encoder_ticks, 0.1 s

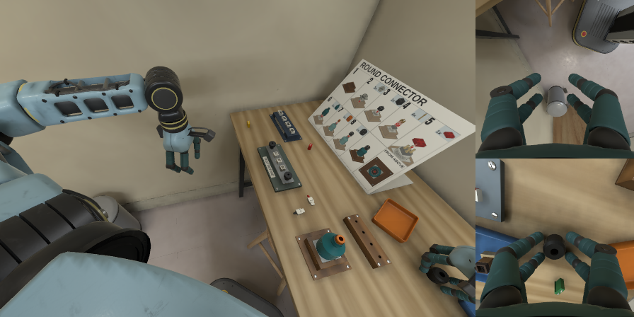R joints 64 80 -81 108 80 -76 -27, 412 -384 820, 0 0 -100, 55 83 0, 32, tips 19 -24 131, 19 24 131, -19 25 131, -19 -24 131. L joints -21 97 24 133 97 -88 62, 347 312 951, 0 0 -100, -96 -29 0, 40, tips 18 28 131, 19 -28 131, -19 -28 131, -19 28 131. Torso joints 659. Base. Camera 121 35 1355, 57 29 -77, 45 -89 0
2782,2959,1125,3279,2964,1184,1735,32,19,-24,131,19,24,131,-19,25,131,-19,-24,131,1813,3154,2319,3556,3150,1049,2755,40,18,28,131,19,-28,131,-19,-28,131,-19,28,131,659,0,0,2048

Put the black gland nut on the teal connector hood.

2781,2960,1125,3278,2963,1185,1734,21,19,-18,131,19,19,131,-19,20,131,-19,-19,131,1813,3154,2319,3556,3150,1049,2755,39,18,28,131,19,-28,131,-19,-28,131,-19,28,131,659,0,0,2048
